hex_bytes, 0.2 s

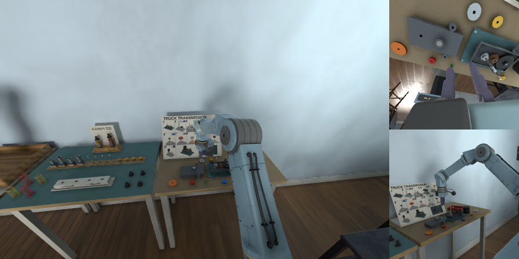R 40 550 631, -1 100 0, 80 0 60, 27. Camera 1488, 0 51 86, 100 0 0

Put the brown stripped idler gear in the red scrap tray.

6D798C7838007FF3E1A52
